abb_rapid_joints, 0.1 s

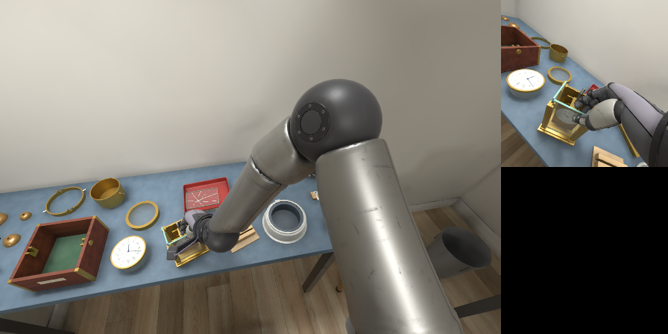R joints 129 -1 34 124 16 35 -7, 414 105 140, -3 39 -92, 98 19 5, 8, tips 11 30 105, 22 49 106, 4 51 105, -8 28 55. Torso joints 820. Base. Camera 130 -15 691, 66 -12 -74, -18 -98 0
MoveAbsJ [128.7,-1.5,34.4,123.5,16.2,35.1,-6.8], vmax, fine, tool0;
g_MoveTo 8.0;
Set_thumb [11.3,29.8,104.6];
Set_index [21.5,49.5,105.8];
Set_middle [4.1,51.4,104.6];
Set_ring [-8.2,28.4,55.3];
Set_torso [819.7];
Set_base [0.0,0.0,0.0];

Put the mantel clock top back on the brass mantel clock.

MoveAbsJ [132.2,3.1,33.0,125.2,17.7,34.5,-5.6], vmax, fine, tool0;
g_MoveTo 14.9;
Set_thumb [12.3,25.0,104.8];
Set_index [20.5,53.0,105.8];
Set_middle [5.1,52.4,105.6];
Set_ring [-8.2,32.4,56.3];
